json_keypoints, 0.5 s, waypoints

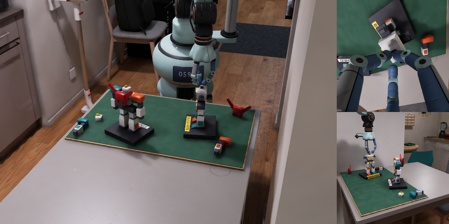R 455 17 968, 0 0 -100, 93 37 0, 13, tips 0 -11 146, 7 5 147, -20 12 146. Base. Camera 1769 -138 1603, -86 2 -50, 3 100 0
{"arm": {"points": [454.9, 16.9, 1088.2, 439.8, 11.0, 968.2, 470.1, 22.9, 968.2], "thumb": [0.0, -10.6, 146.2], "index": [7.4, 4.5, 146.9], "middle": [-20.3, 12.1, 146.3]}, "base": [0.0, 0.0, 0.000]}

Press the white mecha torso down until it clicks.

{"arm": {"points": [454.9, 16.4, 1067.2, 445.6, 12.8, 947.2, 464.2, 20.1, 947.2], "thumb": [0.0, -1.4, 142.9], "index": [-3.7, -2.0, 141.2], "middle": [-11.8, 7.1, 142.8]}}
